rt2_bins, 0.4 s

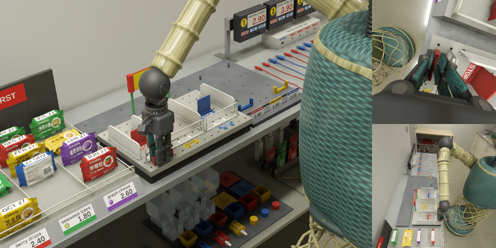R 510 298 27, 0 0 -100, 100 -4 0, 15. Camera -571 1155 975, 64 -57 -52, -68 -73 -4

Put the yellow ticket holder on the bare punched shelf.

0 129 115 193 128 128 128 182
